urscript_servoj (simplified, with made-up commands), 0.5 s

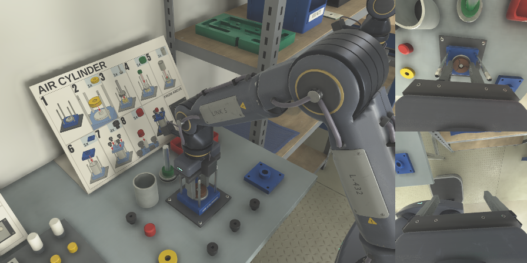R joints -33 -5 -20 110 -21 80 18, 329 -235 207, 0 0 -100, 0 -100 0, 110. L joints -24 38 -27 92 -5 54 4, 501 194 48, 0 0 -100, 0 -100 0, 39. Torso joints 424. Base. Camera 141 588 650, 53 -58 -62, -74 -67 -1
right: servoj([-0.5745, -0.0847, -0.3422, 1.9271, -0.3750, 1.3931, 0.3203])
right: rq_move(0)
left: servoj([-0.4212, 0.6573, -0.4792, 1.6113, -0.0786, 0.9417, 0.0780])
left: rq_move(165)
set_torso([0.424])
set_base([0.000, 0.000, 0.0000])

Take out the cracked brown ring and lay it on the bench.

left: servoj([-0.4699, 0.5730, -0.4889, 1.5460, -0.1028, 1.0968, 0.0969])
left: rq_move(188)
set_base([0.000, 0.000, 0.0001])
